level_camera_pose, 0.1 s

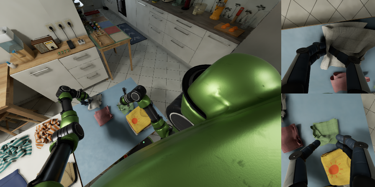R -108 654 330, -13 93 35, 93 -1 37, 40, tips 0 -29 146, 12 28 147, -12 28 147. L -476 783 386, 0 100 1, 92 -1 39, 1, tips 0 8 142, 12 -9 145, -12 -10 145. Base. Camera 1620, 0 85 53, 100 0 0
R473663332487593535593499537040t500500500i500500500m500500500 L381696346500600501592499539001t500500500i500500500m500500500 B500500500

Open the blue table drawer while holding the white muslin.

R473663332487593535593499537041 L381694346500600501592500540000t500495498i500505498m500506498
